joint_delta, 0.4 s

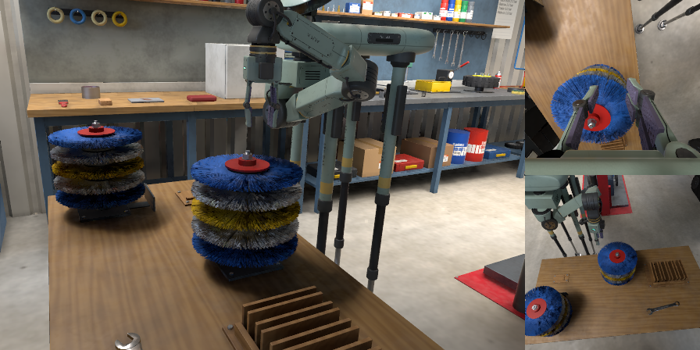R joints -112 110 63 94 66 114 104, 446 396 322, 0 0 -100, -100 10 0, 45. Torso joints 612. Base. Camera 773 1347 502, -32 -90 -31, -95 32 4

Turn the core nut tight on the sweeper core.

done
